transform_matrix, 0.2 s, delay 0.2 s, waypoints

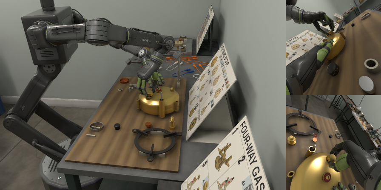R 501 -332 110, 0 0 -100, -84 -55 0, 25, tips 15 27 124, 24 66 125, 6 67 125, -10 43 56, -22 42 51. L 512 -156 27, 9 -40 -91, -16 90 -41, 31, tips 55 -104 74, 27 -144 96, 5 -155 100, -18 -148 92, -40 -123 85. Base. Camera 492 -1297 601, -2 89 -46, 100 -1 -5
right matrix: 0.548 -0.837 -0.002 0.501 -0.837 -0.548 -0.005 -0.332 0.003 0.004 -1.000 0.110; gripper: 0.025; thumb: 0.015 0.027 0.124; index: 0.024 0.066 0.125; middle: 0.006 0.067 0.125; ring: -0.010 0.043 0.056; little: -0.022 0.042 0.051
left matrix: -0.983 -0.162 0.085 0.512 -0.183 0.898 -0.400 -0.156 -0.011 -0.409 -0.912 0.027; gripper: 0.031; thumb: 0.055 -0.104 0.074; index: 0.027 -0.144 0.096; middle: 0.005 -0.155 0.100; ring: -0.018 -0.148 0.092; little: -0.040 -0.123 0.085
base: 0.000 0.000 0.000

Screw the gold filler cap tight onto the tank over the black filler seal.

right matrix: 0.618 -0.786 -0.002 0.501 -0.786 -0.618 -0.002 -0.331 0.000 0.003 -1.000 0.109; gripper: 0.024; thumb: 0.016 0.025 0.124; index: 0.024 0.068 0.126; middle: 0.006 0.068 0.125; little: -0.021 0.041 0.052
left matrix: -0.984 -0.170 0.058 0.510 -0.180 0.925 -0.335 -0.152 0.003 -0.340 -0.941 0.011; gripper: 0.015; index: 0.027 -0.142 0.098; middle: 0.004 -0.127 0.123; ring: -0.018 -0.145 0.097
base: 0.001 0.000 0.000
